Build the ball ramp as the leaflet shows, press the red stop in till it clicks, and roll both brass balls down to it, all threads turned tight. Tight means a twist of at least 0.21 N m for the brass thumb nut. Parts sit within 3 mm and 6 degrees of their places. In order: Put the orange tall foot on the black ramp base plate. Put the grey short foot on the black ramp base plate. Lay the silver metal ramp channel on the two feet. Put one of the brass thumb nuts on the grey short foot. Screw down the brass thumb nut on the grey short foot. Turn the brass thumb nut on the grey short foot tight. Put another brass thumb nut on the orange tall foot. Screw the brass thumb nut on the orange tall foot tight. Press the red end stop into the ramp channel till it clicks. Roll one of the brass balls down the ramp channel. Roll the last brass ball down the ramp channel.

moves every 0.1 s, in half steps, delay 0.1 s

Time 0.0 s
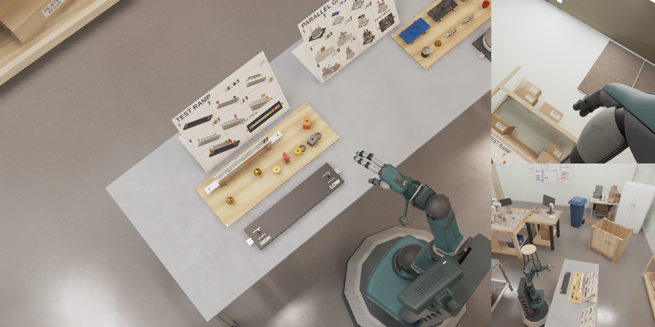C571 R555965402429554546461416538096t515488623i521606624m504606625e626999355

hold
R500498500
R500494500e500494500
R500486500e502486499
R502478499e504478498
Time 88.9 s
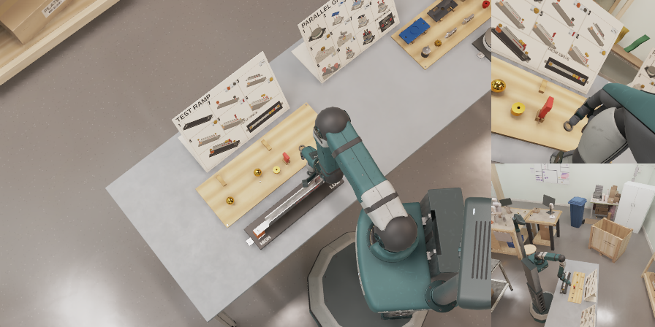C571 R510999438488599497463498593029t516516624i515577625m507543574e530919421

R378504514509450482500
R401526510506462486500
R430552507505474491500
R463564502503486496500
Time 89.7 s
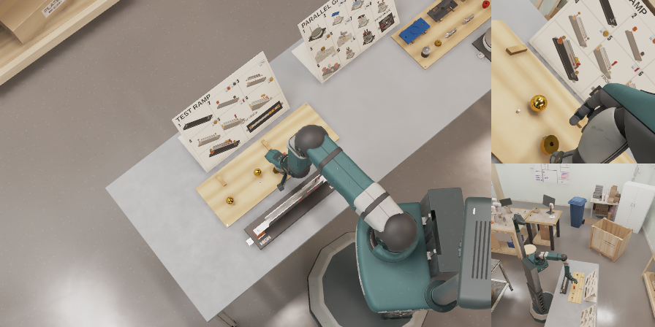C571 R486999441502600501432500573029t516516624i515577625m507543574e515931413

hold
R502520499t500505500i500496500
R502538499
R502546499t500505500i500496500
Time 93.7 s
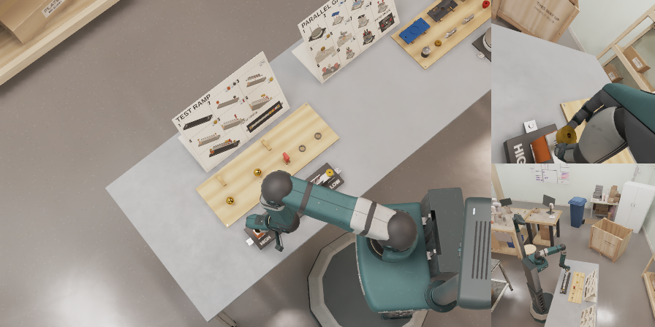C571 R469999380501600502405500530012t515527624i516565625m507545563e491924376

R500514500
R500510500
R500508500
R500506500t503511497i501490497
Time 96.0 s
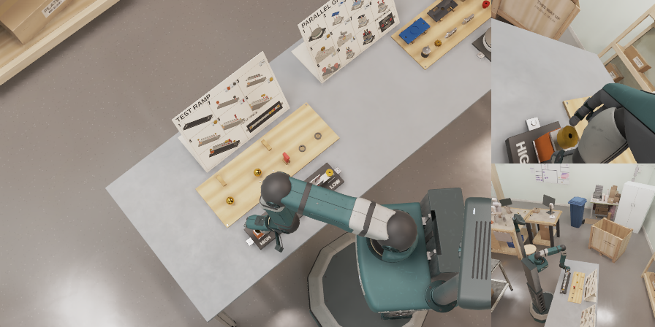C571 R469999381501600502405500530028t515517624i515577625m507543569e491927377

hold
hold
Rm500500501
R501498497
R509498487498502501500
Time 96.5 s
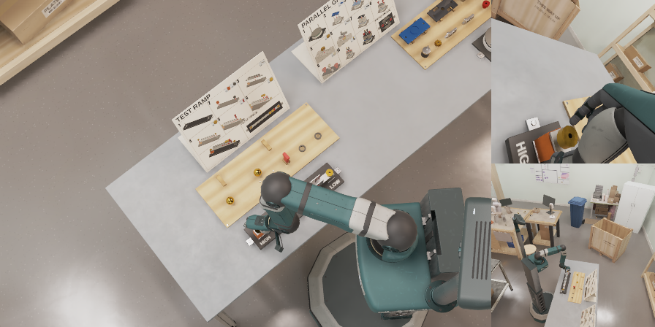C571 R469999381501600502405500530029t515516624i515577625m506543574e491927377

R517498481496502502500
R523500489498504501500
R526500503498506501500
R539500512500508500500
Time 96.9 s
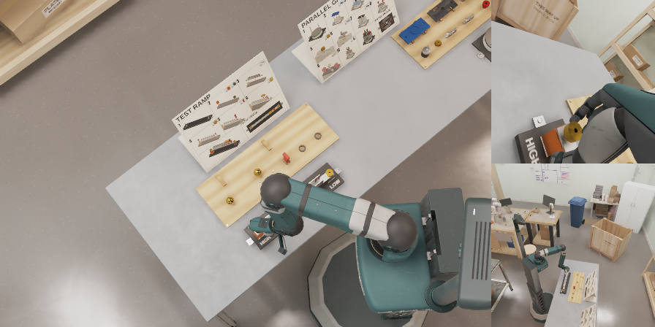C571 R472999378500600500405500532031t515516624i515580625m506543574e490928376

R553500513499508498500i500495500
R557502495499504498500i500489500
R552502470499496498500i501483500
R532502451502488499500i504480500
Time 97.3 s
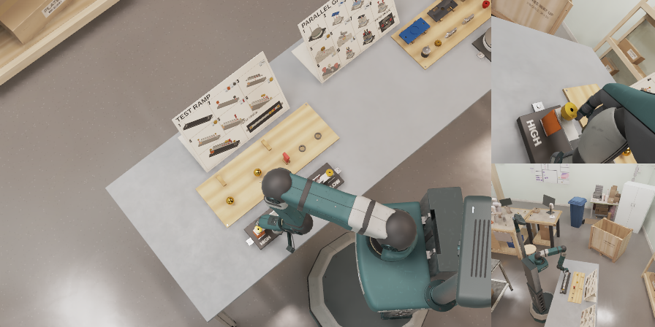C571 R481999380500600500407500537034t515516624i512587625m506543574e491929379

R499500447502484499500i502491500
R470502461500486500500i500501500
R453500480498490501500i500505500
R451500504500498500500
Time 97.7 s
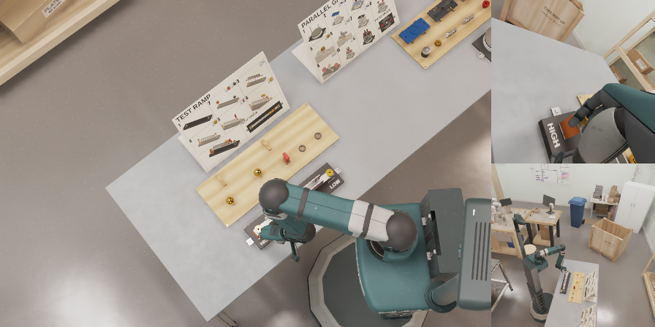C571 R480999371500600500404500527028t515516624i515574625m506543574e489930373

R458500524500504500500i500502500
R477500540500510500500
R501498548500512500500
R527498538500512500500
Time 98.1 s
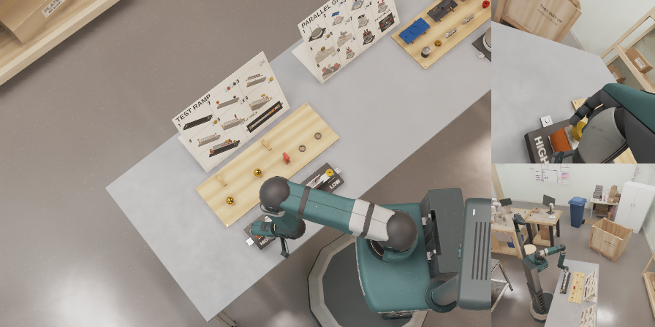C571 R473999376500600500405500531029t515516624i516578625m506543574e490928374

R549500523500510500500
R561500497i498490500
R557502475499498498500i499483500
R535502452499490498500i503478500
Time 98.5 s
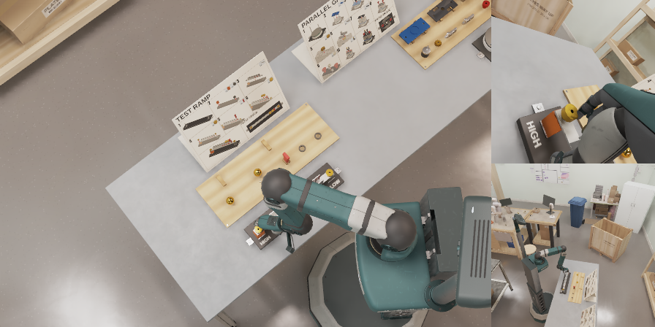C571 R480999380499600500407499536037t515516624i512592624m506543574e491929379

R503502441502484499500i503483499
R473502458500484500500i501499500
R455500480499490498500i500504501
R450498506i500505501
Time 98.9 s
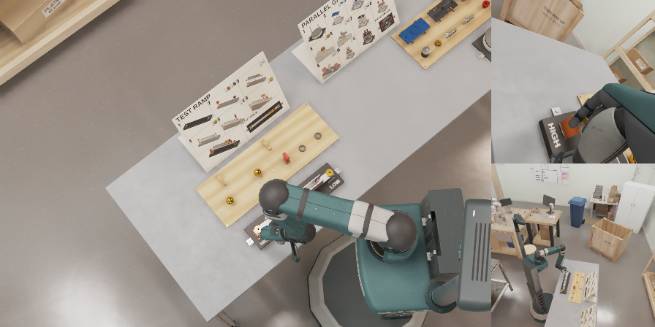C571 R480999371500600500404500527027t515516624i515573625m506543574e489930373

R458498524500504500500i500503500
R479500539500510500500
R502500546500514500500i500501500
R527500538500512500500
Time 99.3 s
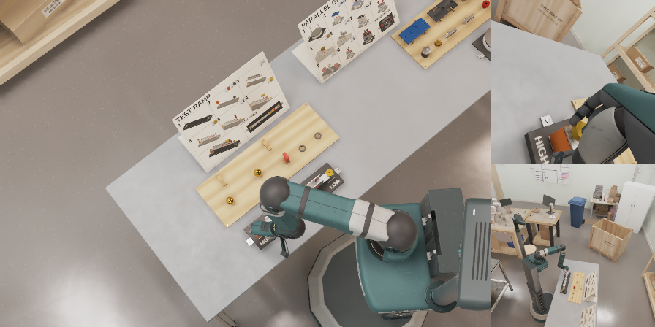C571 R473999376500600500405500531030t515516624i516578625m506543574e490928374

R550500525500510500500
R560502500i498490500
R556502473500498500500i500482500
R535502452500490500500i503479500
